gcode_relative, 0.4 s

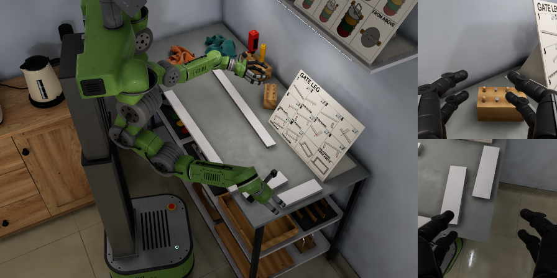R 501 -363 152, 43 25 -87, 49 -87 0, 100, tips 18 -58 146, 18 58 147, -18 58 147, -18 -58 147. L 673 368 141, 92 -29 -26, -30 -96 0, 59, tips 19 37 146, 18 -37 146, -18 -38 147, -18 38 146. Base. Camera 139 -1238 1463, 11 67 -73, 99 -17 -1

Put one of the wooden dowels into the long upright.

T1 G91 G1 X0.0 Y0.0 Z0.0 A0.0 B0.0 C0.0 S99.7
T2 G91 G1 X22.0 Y-0.9 Z-18.1 A0.3 B0.4 C0.6 S28.4
T2 M100 (thumb) 0.0 -15.7 0.1
T2 M100 (index) 0.0 15.0 0.1
T2 M100 (middle) 0.0 15.0 0.1
T2 M100 (ring) 0.0 -15.0 0.1
